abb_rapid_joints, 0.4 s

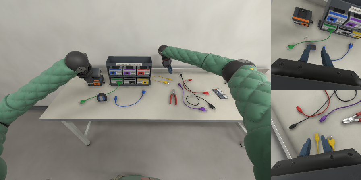R joints 85 33 -92 69 71 -109 147, 935 -334 98, -20 -47 -86, -92 38 0, 34. L joints 49 53 -40 137 53 -104 61, 642 249 225, 52 0 -85, 0 -100 0, 36. Torso joints 641. Base. Head 0 43. Camera 148 1 604, 72 0 -69, 0 -100 0
T_ROB_R: MoveAbsJ [84.5,32.5,-92.0,68.8,71.1,-109.5,147.1], vmax, fine, tool0;
T_ROB_R: g_MoveTo 34.0;
T_ROB_L: MoveAbsJ [49.1,53.4,-40.2,137.2,52.7,-103.7,60.8], vmax, fine, tool0;
T_ROB_L: g_MoveTo 36.1;
Set_torso [640.8];
Set_base [0.0,0.0,0.0];
Set_head [0.0,43.0];

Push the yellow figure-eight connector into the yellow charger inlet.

T_ROB_R: MoveAbsJ [82.3,31.0,-92.0,64.6,70.4,-109.3,149.5], vmax, fine, tool0;
T_ROB_L: MoveAbsJ [49.1,53.4,-40.1,137.3,52.8,-103.7,60.9], vmax, fine, tool0;
Set_base [0.0,0.1,0.0];
Set_head [0.2,43.0];
